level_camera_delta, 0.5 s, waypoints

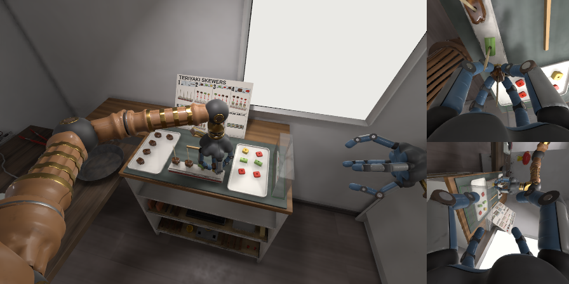R 450 499 392, -92 33 23, -5 -67 74, 112, tips 0 -66 179, 66 0 179, 0 66 178, -66 0 178. L 9 663 524, 0 100 0, -22 0 98, 27, tips 0 23 179, 26 0 180, 0 -24 179, -27 0 179. Base. Head 7 45. Camera 759, 0 71 71, 100 0 0

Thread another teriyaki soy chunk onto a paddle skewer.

R500500500500500500501t500500500i500500500m500500500r500500500 L500500500500500500511t500508499i507500499m500492499r493500499 B500500500
